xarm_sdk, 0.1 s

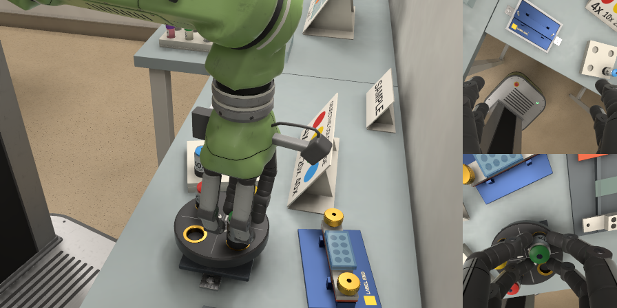R 640 -107 89, 0 0 -100, 12 -99 0, 15, tips 18 -16 146, 18 16 147, -18 15 147, -18 -16 147. L 326 199 222, 22 0 -98, 69 -71 15, 126, tips 18 74 147, 18 -74 147, -18 -74 147, -18 74 147. Camera 827 -467 481, -39 70 -60, 87 49 2
right.set_servo_cartesian([640.4, -106.7, 88.7, 179.8, 0.0, 7.0])
right.set_gripper_position(103)
right.move_thumb(18.2, -15.6, 146.4)
right.move_index(18.4, 15.6, 146.6)
right.move_middle(-18.4, 15.5, 146.7)
right.move_ring(-18.4, -15.9, 146.5)
left.set_servo_cartesian([326.0, 198.9, 222.1, 171.2, -8.8, 45.4])
left.set_gripper_position(850)
left.move_thumb(18.4, 74.0, 146.6)
left.move_index(18.4, -74.1, 146.5)
left.move_middle(-18.4, -74.1, 146.5)
left.move_ring(-18.4, 74.1, 146.5)

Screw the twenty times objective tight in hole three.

right.set_servo_cartesian([640.5, -106.5, 87.1, 179.8, 0.1, 36.6])
right.set_gripper_position(102)
right.move_thumb(18.0, -16.3, 146.2)
right.move_index(18.4, 15.9, 146.6)
right.move_middle(-18.4, 15.8, 146.6)
right.move_ring(-18.4, -15.8, 146.4)
left.set_servo_cartesian([326.0, 198.9, 222.1, 171.2, -8.9, 45.4])
